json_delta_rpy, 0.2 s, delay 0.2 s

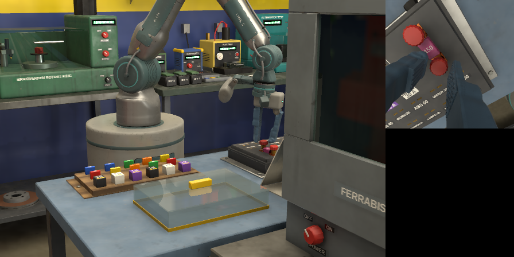R 393 246 86, -6 -5 -100, -78 -62 8, 31. Base. Camera 1660 -702 499, -85 48 -24, 49 87 0

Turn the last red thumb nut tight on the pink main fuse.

{"arm": {"position": {"x": 6.2, "y": -1.1, "z": -2.9}, "rotation": {"roll": -0.2, "pitch": 0.5, "yaw": 24.1}}}
